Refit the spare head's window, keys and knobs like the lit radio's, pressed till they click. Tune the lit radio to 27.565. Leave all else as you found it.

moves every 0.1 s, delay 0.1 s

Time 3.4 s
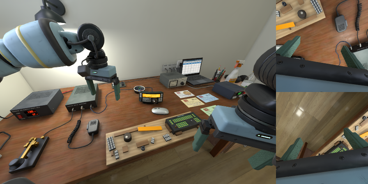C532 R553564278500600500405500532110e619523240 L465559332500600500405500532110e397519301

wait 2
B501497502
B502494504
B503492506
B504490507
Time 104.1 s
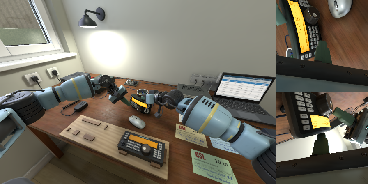C532 R509585369444546569418476449000e584562269 L486601369561579504424559472000e402554308

L501501502498499499500
L501501501
hold
hold
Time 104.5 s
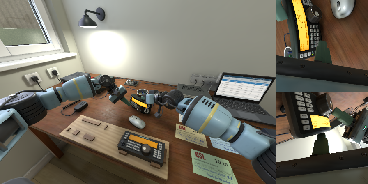C532 R509585369444546569418476449000e584562269 L486601369562578502426559468000e403555309

L500500501
L501501501
L506503504500501501500
L510505506
L503501502
L493498496501501500500
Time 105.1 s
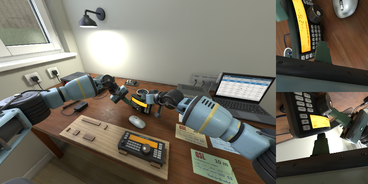C532 R509585369444546569418476449000e584562269 L489602371561579501425559469000e407555310

L494497495506503502500
L500498496511505504500
L505498495516509507500
L505498493520512509500
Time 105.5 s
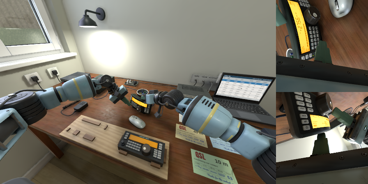C532 R509585369444546569418476449000e584562269 L487601369559580506422559477000e403554309

L505498492523513511500
L506497492523513513500
L506497493521513513500
L505498494519512512500
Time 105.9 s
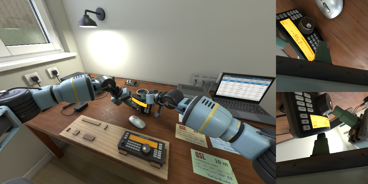C532 R509585369444546569418476449000e584562269 L490600365548585523412547511000e401550308

L504499495514510510500
L503499497509507507500
L503500500505504504500e502494501
Re499499501
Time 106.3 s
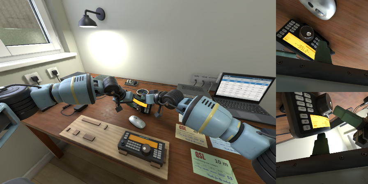C532 R509585369444546569418476449000e584562269 L491599363540585535410529533000e401547308

L501501501
hold
hold
hold
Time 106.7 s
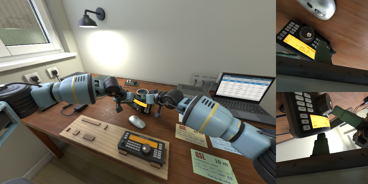C532 R509585369444546569418476449000e584562269 L492599363540585536410528534000e402546309

L505503506
L508504510500499500500
R499507499 L502501503
L495498494
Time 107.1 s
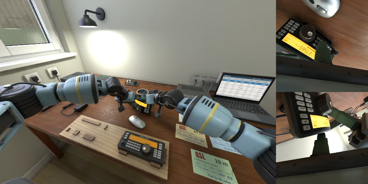C532 R509585369444546569418475449000e584562269 L494600365539585536410527534000e404546310

L497502491
L502508491
L504507494
hold
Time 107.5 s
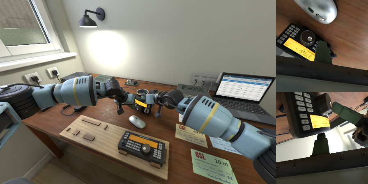C532 R509585369444546569418475449000e584562269 L493601361539585536410528534000e403547309

hold
hold
L503503505
L506505508500501499500
L502502502
